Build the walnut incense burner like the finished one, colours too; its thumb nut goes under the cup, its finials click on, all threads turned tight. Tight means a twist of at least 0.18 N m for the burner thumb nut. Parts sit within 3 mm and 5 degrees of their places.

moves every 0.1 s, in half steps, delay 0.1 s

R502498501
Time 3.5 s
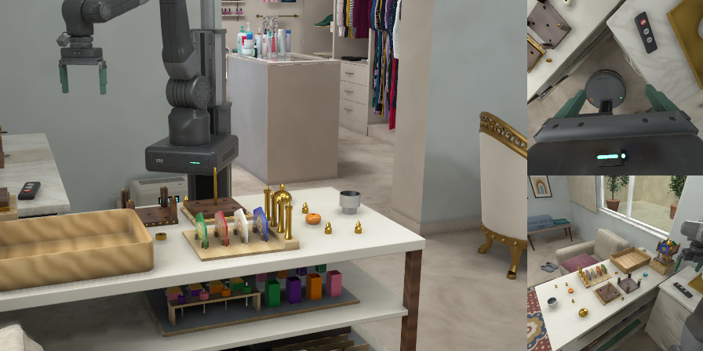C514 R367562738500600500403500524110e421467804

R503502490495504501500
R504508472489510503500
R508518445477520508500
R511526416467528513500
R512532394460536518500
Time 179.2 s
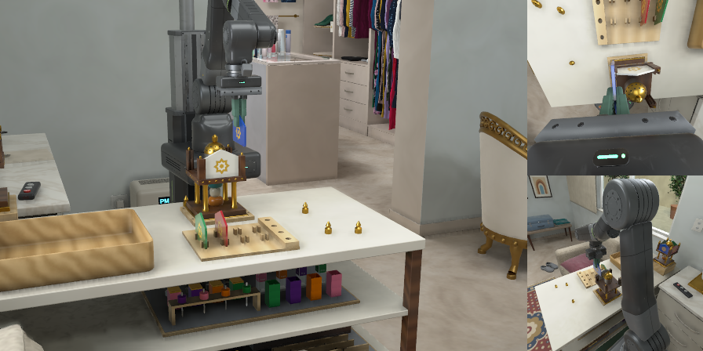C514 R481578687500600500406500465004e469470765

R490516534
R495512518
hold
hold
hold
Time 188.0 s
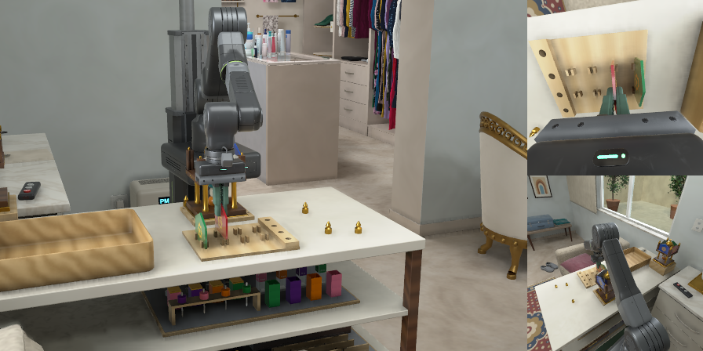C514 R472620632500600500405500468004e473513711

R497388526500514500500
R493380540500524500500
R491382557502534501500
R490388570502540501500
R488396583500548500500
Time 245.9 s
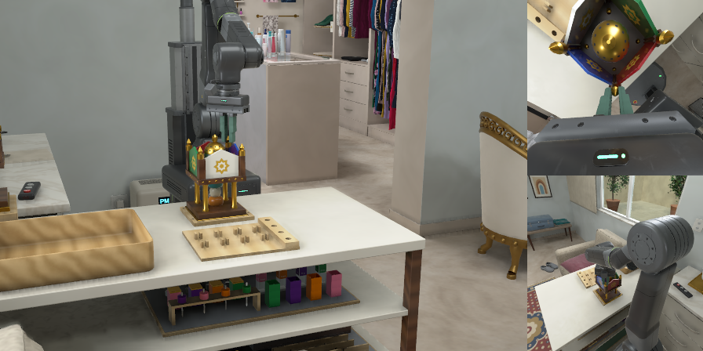C514 R473592708500600500409500541012e461485787

hold
R499496502500500500514
hold
hold
hold
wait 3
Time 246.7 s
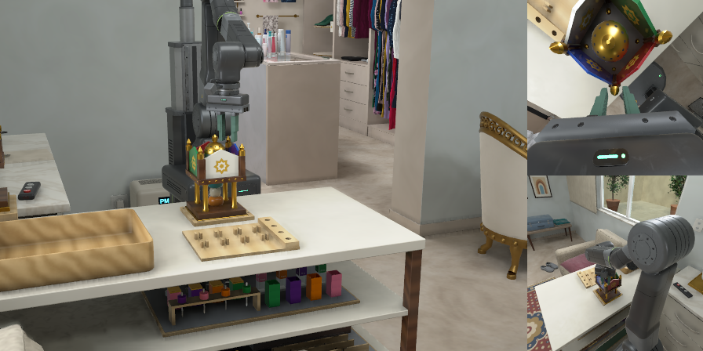C514 R473592709500600500409500541026e461485787

hold
R502476501
R500450504500500500540
R496422519500500500540
R492406534500500500540
R487410559500500500540
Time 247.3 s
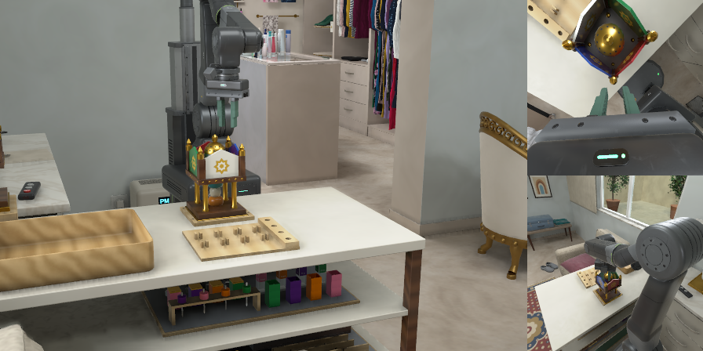C514 R473579711500600500409500541028e459484793

R483430575500500500540
R486454566502500501540
R491472541502500501531
R497488517
R500496504
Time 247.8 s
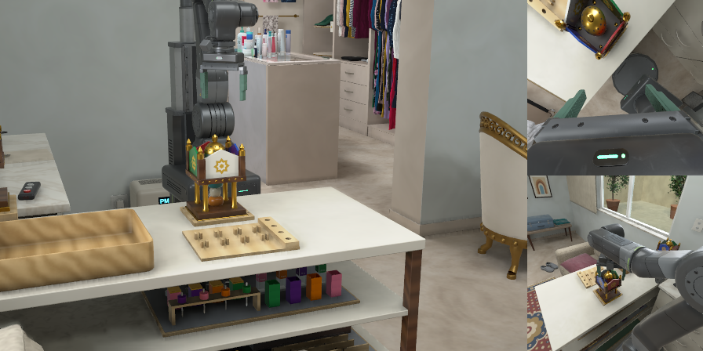C514 R469564726500600499409500541110e451485813

R500500500
hold
hold
hold
hold
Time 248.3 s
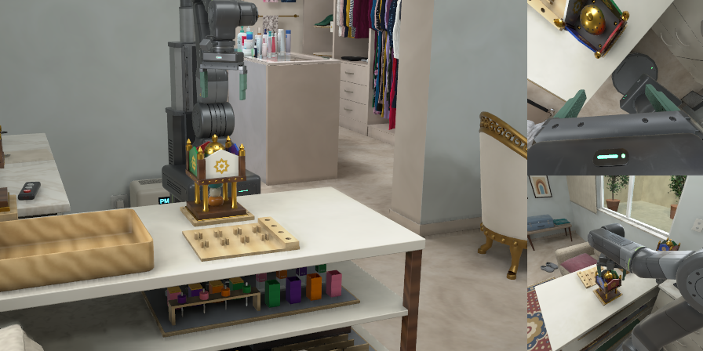C514 R469564726500600500409500541110e451485814

hold
hold
hold
hold
hold
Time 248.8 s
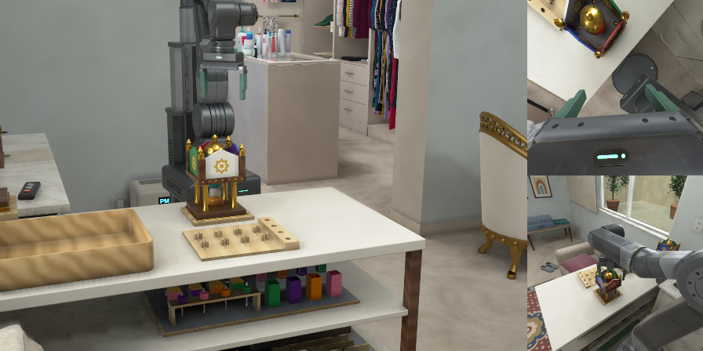C514 R469564726500600500409500541110e451485814

done
